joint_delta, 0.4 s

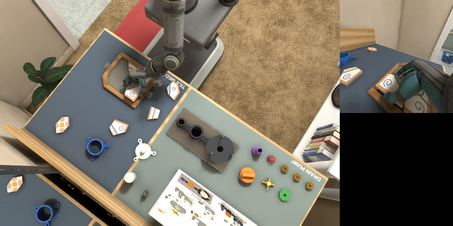R joints -21 21 10 126 98 -51 9, 482 81 39, 61 11 -78, 17 -98 0, 34, tips 13 7 104, 12 70 105, 5 38 52. Torso joints 513. Base. Camera 644 366 1075, -16 -12 -98, -58 82 0

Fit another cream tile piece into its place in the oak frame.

R501504497504489505510485t500511499i501489499m500500500 B500500500
